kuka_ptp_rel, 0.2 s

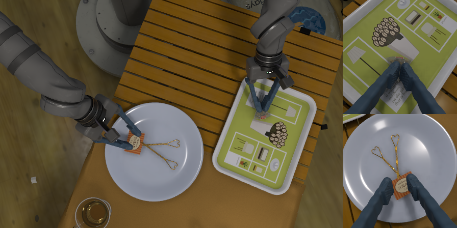R joints 35 13 -62 57 62 -45 -6, 592 -15 80, 33 42 -84, 77 -63 -2, 25. L joints 14 37 -48 70 19 -34 58, 540 360 31, 59 2 -81, 3 -100 0, 0. Camera 686 85 959, -16 2 -99, 12 99 0

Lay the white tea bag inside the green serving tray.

R: PTP_REL {A1 0.03, A2 -0.02, A3 -0.04, A4 -0.06, A5 0.06, A6 0.02, A7 -0.03}
L: PTP_REL {A1 0.20, A2 0.10, A3 -0.29, A4 -0.23, A5 0.45, A6 0.45, A7 -0.40}
L: GRIP(34.3)
